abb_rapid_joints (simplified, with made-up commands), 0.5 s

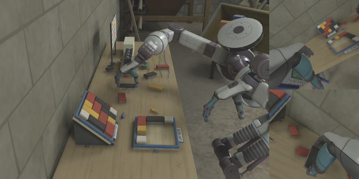R joints 145 41 -101 107 68 -76 75, 811 -104 99, 1 0 -100, 100 -9 1, 92, tips 21 2 153, 30 114 154, 6 115 154. L joints -34 73 118 114 99 -98 9, 415 624 290, 0 0 -100, -100 0 0, 119, tips 21 14 152, 30 -130 154, 6 -130 154. Torso joints 272. Base. Camera 792 1681 914, -1 -90 -43, -100 1 0
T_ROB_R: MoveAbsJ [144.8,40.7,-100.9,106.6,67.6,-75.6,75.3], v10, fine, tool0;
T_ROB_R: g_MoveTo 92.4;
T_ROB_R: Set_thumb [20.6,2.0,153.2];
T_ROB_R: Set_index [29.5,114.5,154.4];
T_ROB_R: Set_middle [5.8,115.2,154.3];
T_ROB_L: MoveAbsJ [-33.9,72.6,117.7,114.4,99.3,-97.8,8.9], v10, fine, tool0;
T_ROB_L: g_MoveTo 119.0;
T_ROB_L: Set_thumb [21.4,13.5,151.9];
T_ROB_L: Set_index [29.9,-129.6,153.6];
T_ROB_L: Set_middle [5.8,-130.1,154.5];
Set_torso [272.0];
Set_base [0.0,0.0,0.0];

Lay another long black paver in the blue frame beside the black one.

T_ROB_R: MoveAbsJ [145.8,30.8,-99.6,111.2,67.9,-81.4,87.7], v300, fine, tool0;
T_ROB_R: g_MoveTo 77.6;
T_ROB_R: Set_thumb [21.8,25.3,153.0];
T_ROB_R: Set_index [29.0,99.6,154.8];
T_ROB_R: Set_middle [6.0,107.3,154.2];
T_ROB_L: MoveAbsJ [-33.9,72.6,117.8,114.4,99.3,-97.9,8.9], v10, fine, tool0;
